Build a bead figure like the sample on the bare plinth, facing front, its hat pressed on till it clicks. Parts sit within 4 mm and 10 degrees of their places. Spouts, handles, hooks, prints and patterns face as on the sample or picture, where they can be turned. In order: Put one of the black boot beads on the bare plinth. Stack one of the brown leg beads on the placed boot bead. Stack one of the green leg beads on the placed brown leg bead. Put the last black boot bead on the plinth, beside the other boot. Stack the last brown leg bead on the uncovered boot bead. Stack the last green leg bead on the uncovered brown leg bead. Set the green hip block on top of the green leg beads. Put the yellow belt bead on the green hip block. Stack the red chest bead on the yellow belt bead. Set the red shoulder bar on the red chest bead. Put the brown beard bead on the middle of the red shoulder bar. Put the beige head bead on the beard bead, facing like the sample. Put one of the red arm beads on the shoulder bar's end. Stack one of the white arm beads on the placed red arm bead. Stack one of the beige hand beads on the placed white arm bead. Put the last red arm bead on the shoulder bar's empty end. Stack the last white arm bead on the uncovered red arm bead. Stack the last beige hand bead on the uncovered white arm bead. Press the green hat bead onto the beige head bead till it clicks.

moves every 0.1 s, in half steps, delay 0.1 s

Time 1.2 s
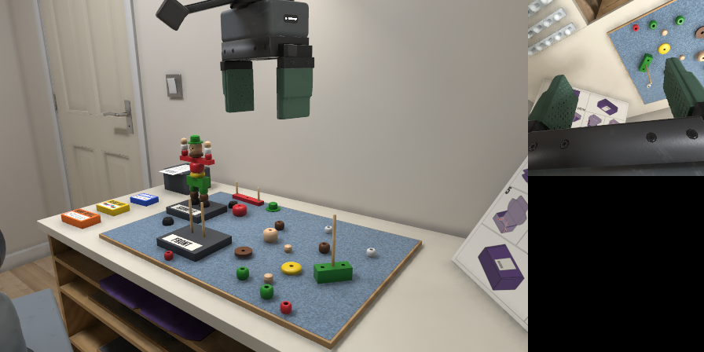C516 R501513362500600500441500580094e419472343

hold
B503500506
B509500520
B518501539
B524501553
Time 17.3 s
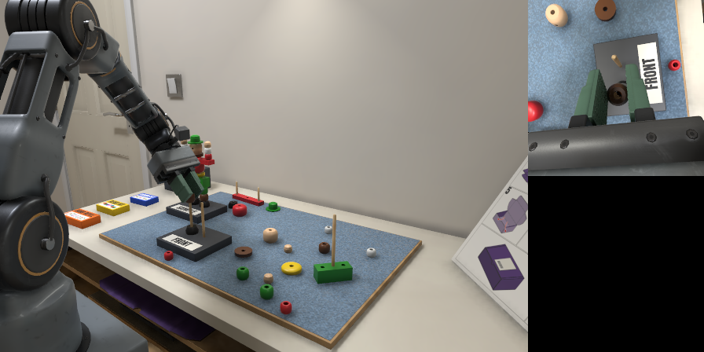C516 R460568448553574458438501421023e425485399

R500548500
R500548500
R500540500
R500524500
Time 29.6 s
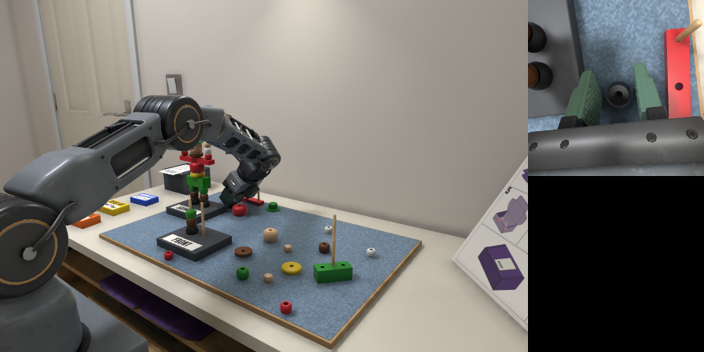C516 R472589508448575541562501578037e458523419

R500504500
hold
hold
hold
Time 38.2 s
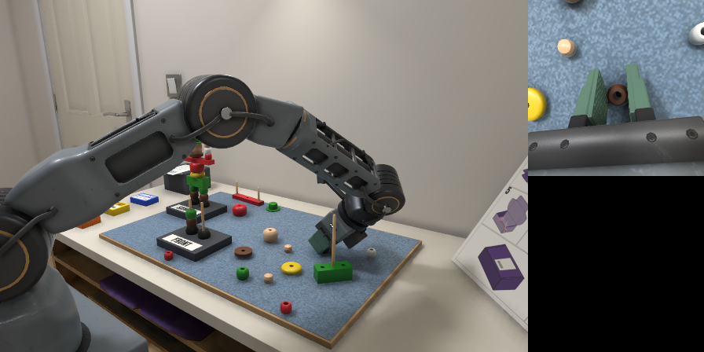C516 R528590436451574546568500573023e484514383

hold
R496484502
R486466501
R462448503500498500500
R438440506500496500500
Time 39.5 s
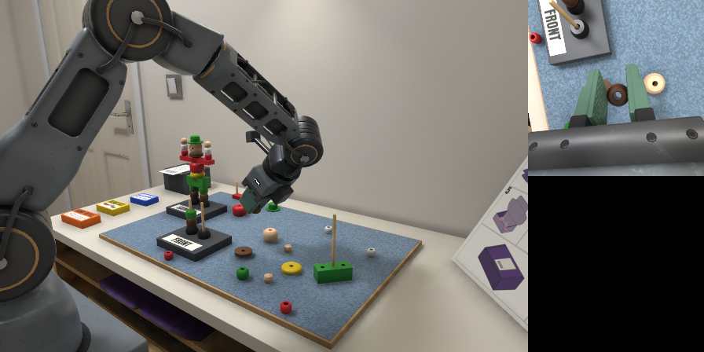C516 R486567440448574543564500577023e452482379

R414480509500496500500
R425484508500496500500
R446490506
R468494503
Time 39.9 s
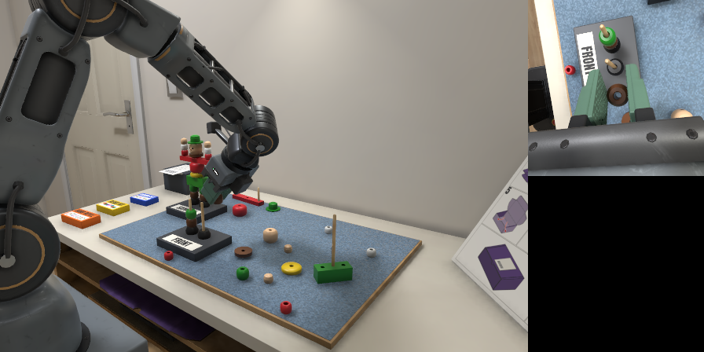C516 R468563442447574541562500579023e442477375

hold
R497498500
hold
R500500500
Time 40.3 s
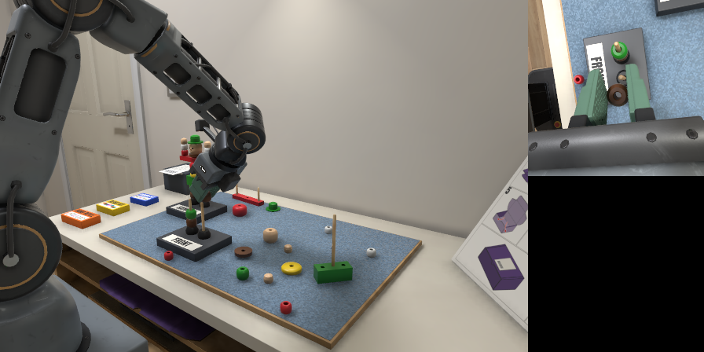C516 R465562442447574541562500579023e440477375

R500500503
R495502509501498501500
R487504515
R485504516500500503500
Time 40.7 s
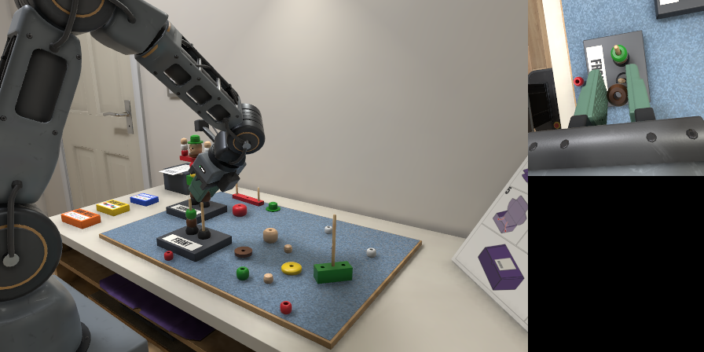C516 R463563444446573541561500579023e441477376

R489504512
R496506507
R497508503
R499508501
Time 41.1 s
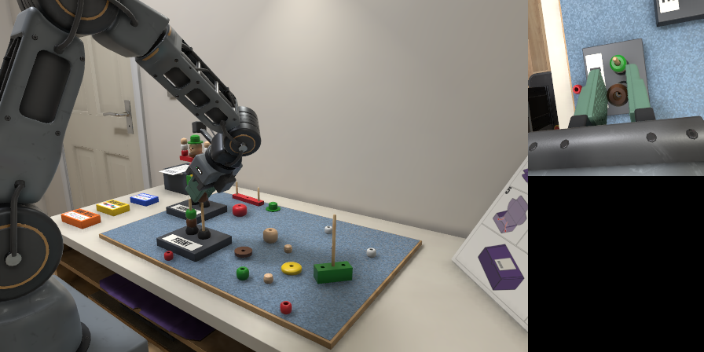C516 R462564446446573541561501579023e441478377

R500512500
R500524500
R500536500
R500546500
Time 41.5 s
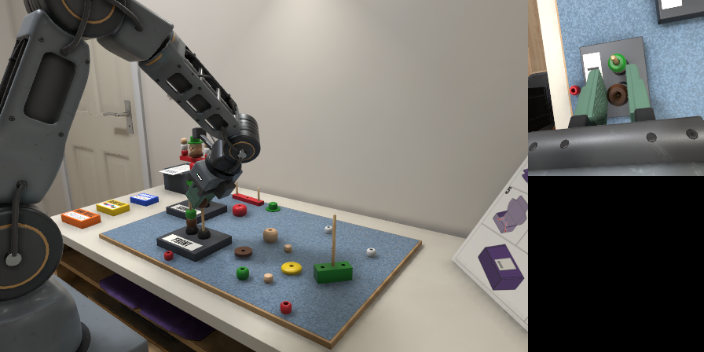C516 R462569446446573542561501579023e443479379

R500550500
R500546500
R500538500
R500524500
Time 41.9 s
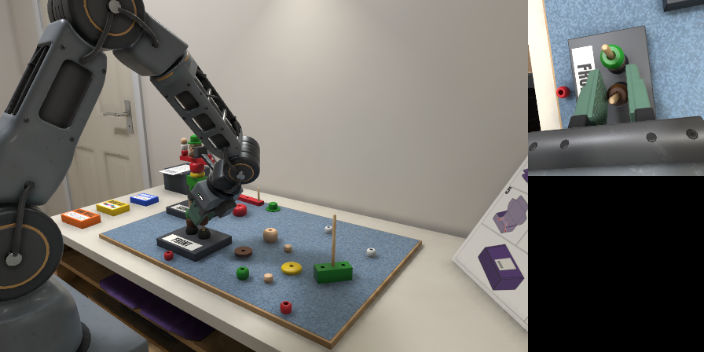C516 R462579446445573542561501579023e448482384

R501510499501500499510
R500504500501500499508
hold
R500500500
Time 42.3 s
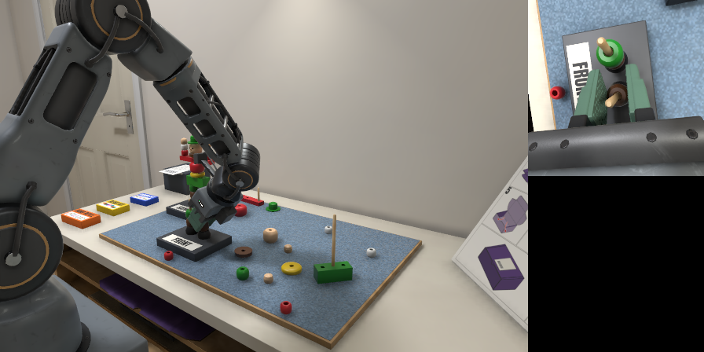C516 R462581447446573542561500579031e448483384

hold
hold
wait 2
R501484499
R504464496
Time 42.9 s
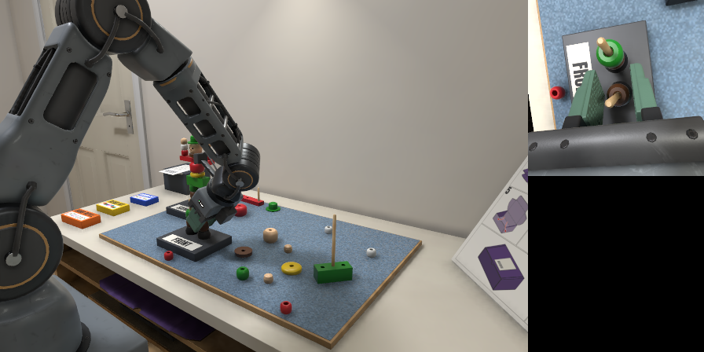C516 R462580446446573542561500579031e448482384

R512444481
R524434462500498500509
R538454443499496499500
R549482428497494500500
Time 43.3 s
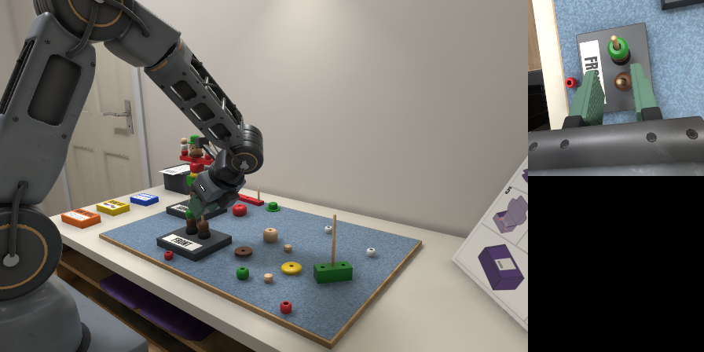C516 R466568440446573542560499580031e444478376

R553508424499494501500
R551526422500494500500
R549538425500494500500
R547546430499494499500
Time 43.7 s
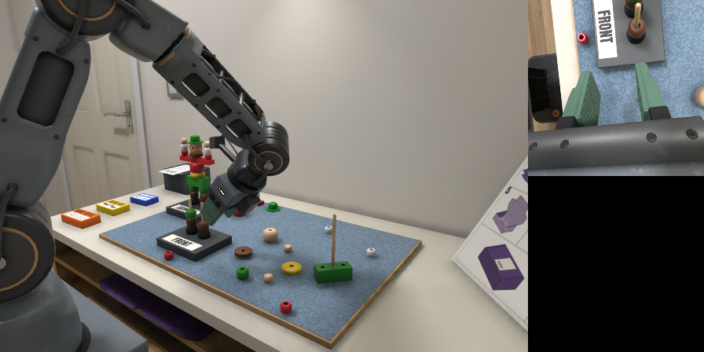C516 R477571423444573539557500582040e450480372

R541550440499494499500
R533548452
R520540469
R509528484500498500500
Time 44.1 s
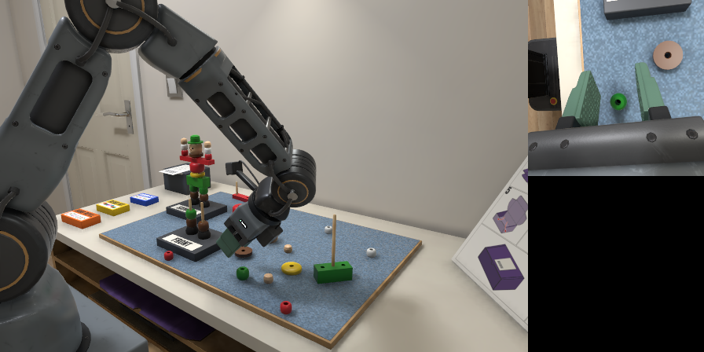C516 R485581411443574537555500584040e459484371

R503514494
hold
hold
hold
R501508501
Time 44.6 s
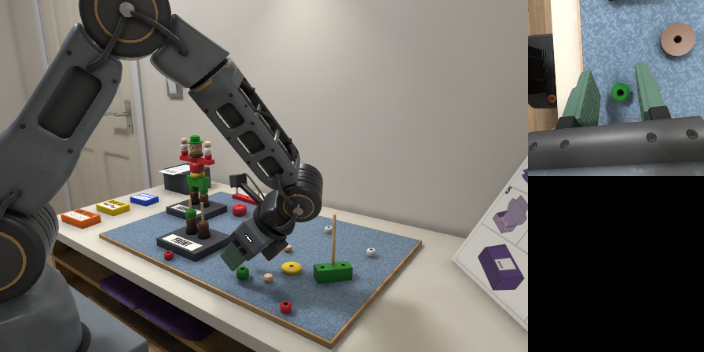C516 R486583410443574537554500584040e460485371

R501516501
R501526501
R500530500500500500479
R500522500
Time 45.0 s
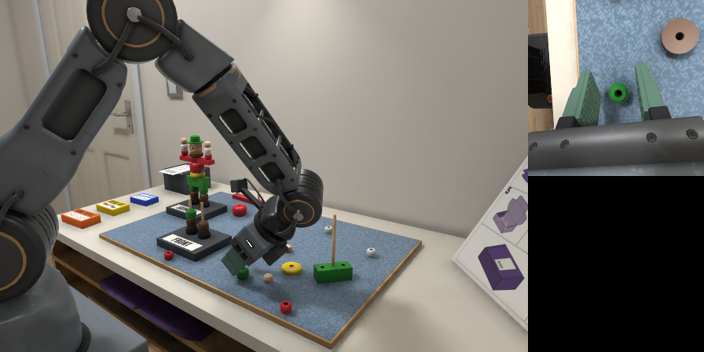C516 R486588410443574536554500584040e464487372

R500510500
hold
hold
R500500500
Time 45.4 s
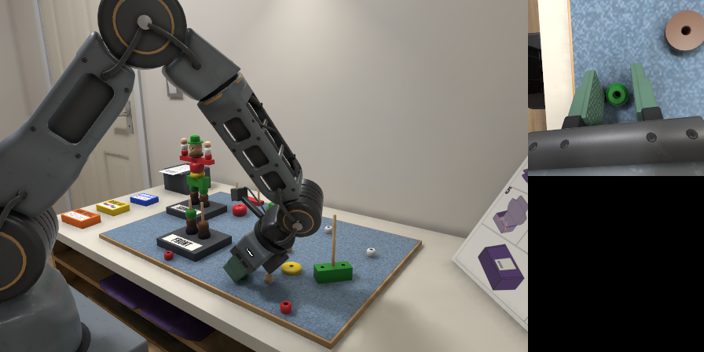C516 R486590410443574536554500584024e464488373

hold
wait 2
R499484504
R493466510
R482448529500502500500
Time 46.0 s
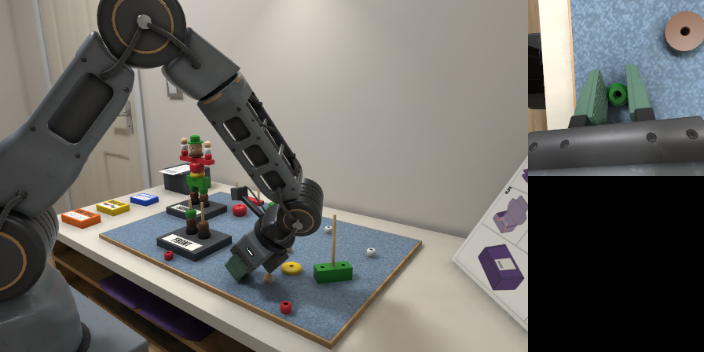C516 R486587411443574536554500584023e462486372

R471438550500504500500
R462438563500506500500
R460444569500506500500
R458448573500506500500
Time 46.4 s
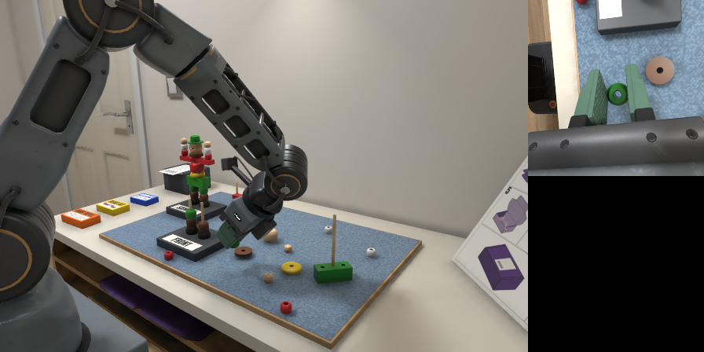C516 R479575422445574538557500582023e451480373

R457452574501506501500
R460460569501506501500
R466468558
R477478541501504501500
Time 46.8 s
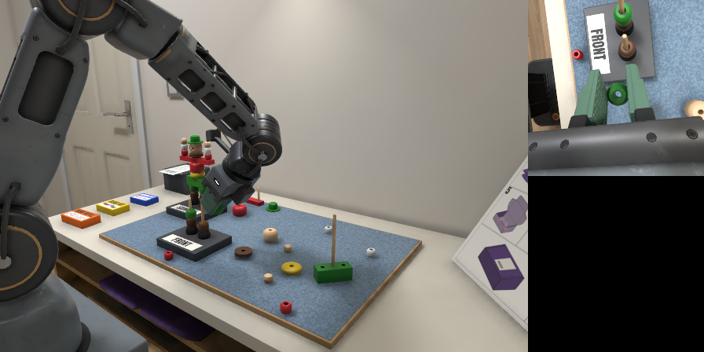C516 R470565438446574540560500580023e443478375

R486488525
R493494510
hold
hold
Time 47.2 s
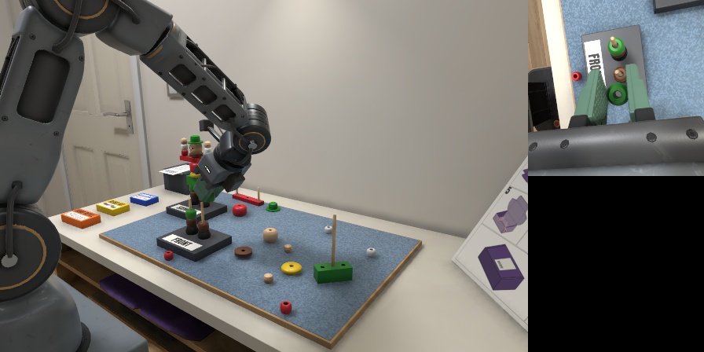C516 R467562442446574541561500579023e442477375

hold
hold
R489504509499500499500
R480504517
R477504517499500499500
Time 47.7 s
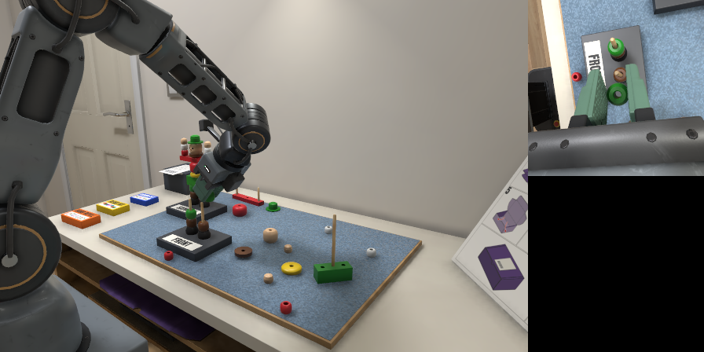C516 R465563444447574541561500579023e441477376

R482504511
R489506506
R496508504
R499512501
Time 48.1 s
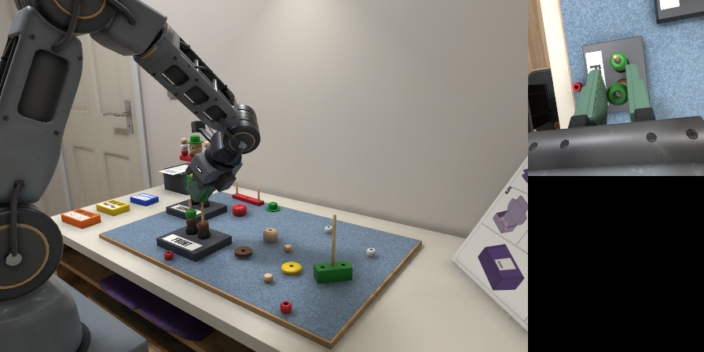C516 R462564446447575540561501579023e441477377

R500514500
R501524499
R501536499
R500544500
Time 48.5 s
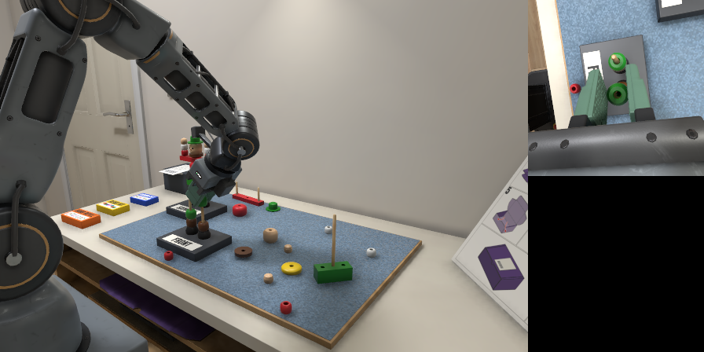C516 R462568446447574541561500579023e443479379

R500540500
R500526500
R501512501500500500510
R500504500500500500508
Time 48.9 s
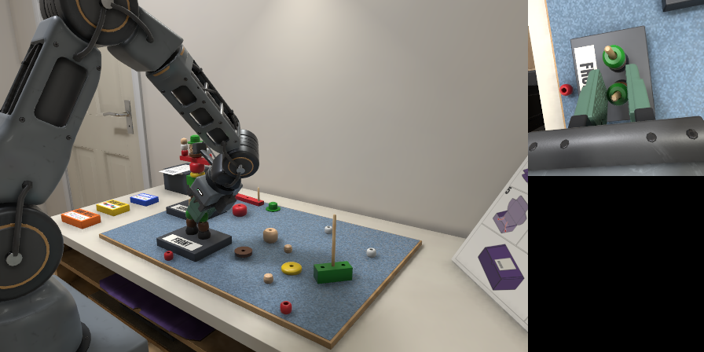C516 R462576446447574541561501579023e446481382

hold
hold
hold
hold
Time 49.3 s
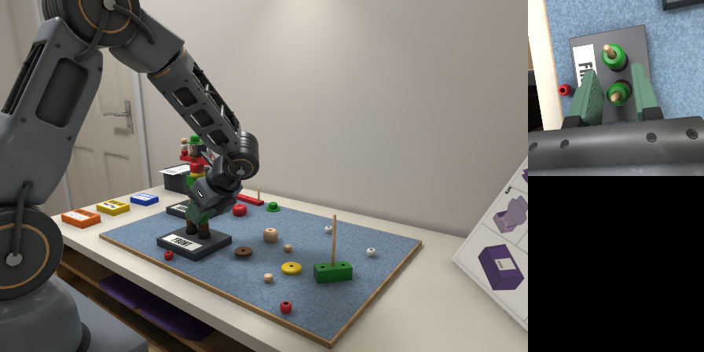C516 R462576446447574541561500579031e446481382

hold
hold
R504484498
R511468494499496499500
R540462477498486496500
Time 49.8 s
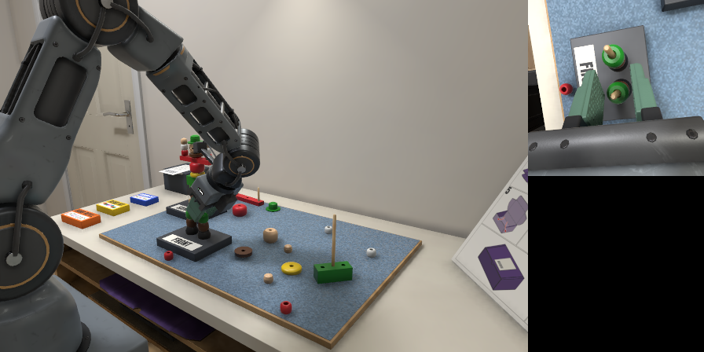C516 R463572445447575540560501580031e445480380

R569464462497476494511
R585468453495470493500
R588472450495468493500
R588476450495470493500
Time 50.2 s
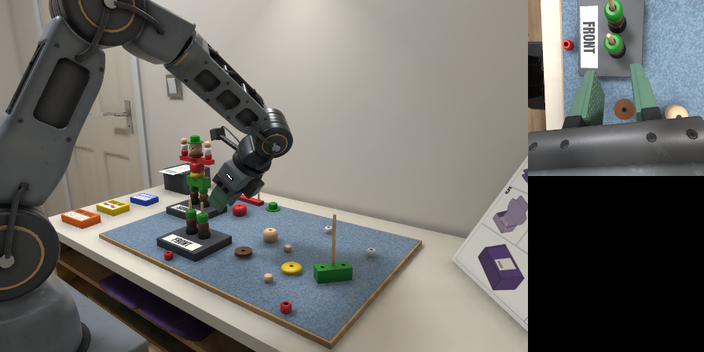C516 R480565436444578526543500590036e451482379

R588478450497470492500
R588480450497468492500
R590480452497468492500
R594482450498468490500
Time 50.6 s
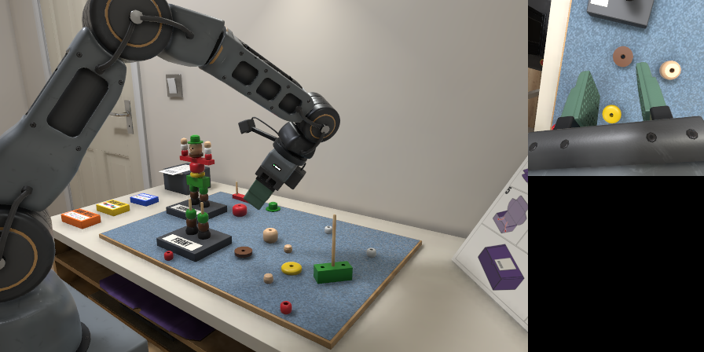C516 R500560425444582512521500598042e460487379

R594484450498466490500
R591486450500468492500
R592488451500468492500
R583494456500470492500
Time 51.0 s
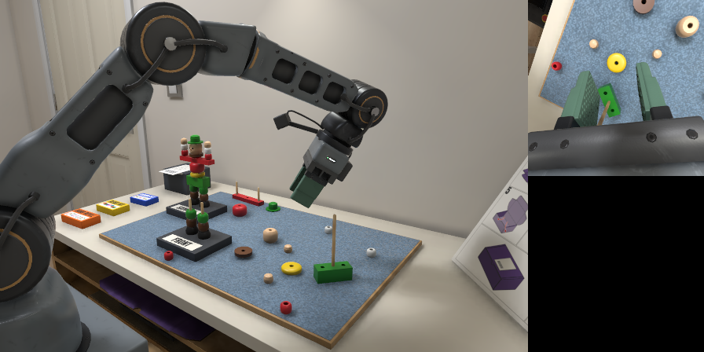C516 R520556413449586498497500600042e471495379

R569500462500476492500
R548506473500482494500
R529510486500490497500
R511508497
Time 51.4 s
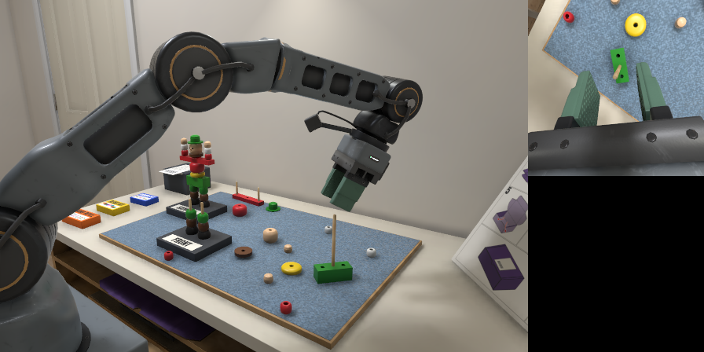C516 R531557407453588492484500599042e477502379

hold
R500500500
hold
R500504500
R500518500500498500500
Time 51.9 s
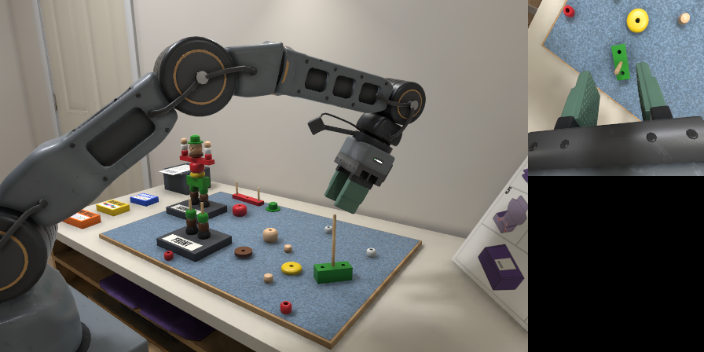C516 R532558407453588492483501599042e478503379

R501534501
R501540501
R500542500
R500560500
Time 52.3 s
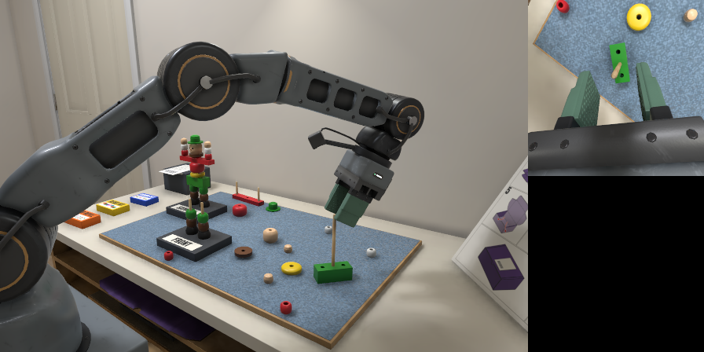C516 R532566407453588491483501598042e479505380

R500580500
R500590500
R500586500
R500566500
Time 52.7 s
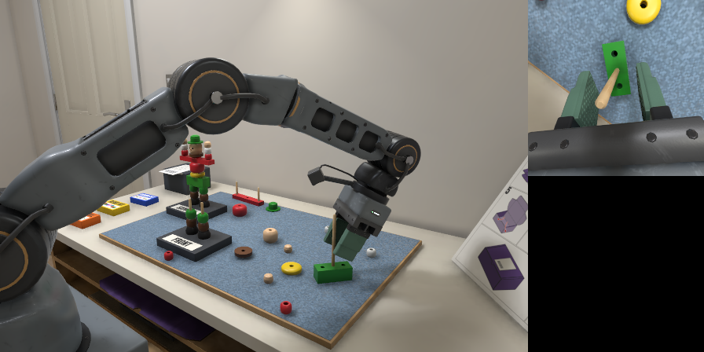C516 R532585407453588491483501598042e483511381

R500540500501500499479
R500522500
R500512500
hold
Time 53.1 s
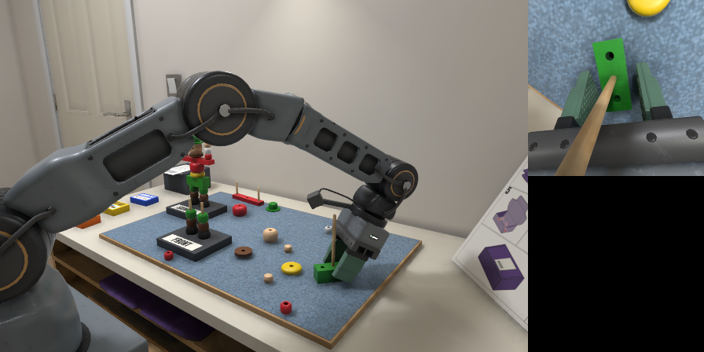C516 R532591407454588492483500598034e484513382

hold
hold
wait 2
R499484501
R489466506500504500500
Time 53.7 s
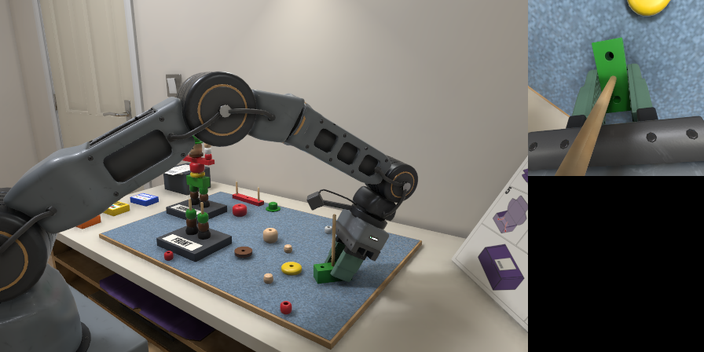C516 R532590408454588492483500598026e483512382

R463454520500514500500
R437450534500524500500
R421452542500528500500
R417456544500530503500
